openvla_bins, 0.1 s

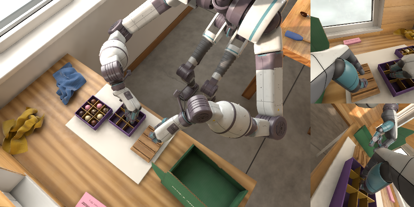R -121 79 1081, -12 78 61, 72 50 -49, 0, tips 21 45 153, 24 68 156, 9 56 79. L -2 124 986, -38 16 91, 60 -71 37, 4, tips 21 -41 153, 24 -76 155, 9 -54 92. Base. Camera 1038, 0 -46 -89

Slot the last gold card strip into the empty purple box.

128 128 128 128 128 128 18 128 128 128 128 127 128 128 129 130 128 128 128 128 128 128 8 128 128 128 128 128 128 128 128 128 128 128 128
